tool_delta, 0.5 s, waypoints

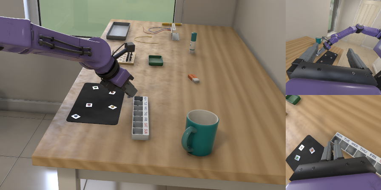R -14 449 913, 48 73 48, 70 1 -72, 10. L -216 198 1160, 34 7 -94, -94 2 -34, 94. Camera 499, 2 45 89, 100 -6 0

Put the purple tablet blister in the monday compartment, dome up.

R517511525497500502498 L500500500
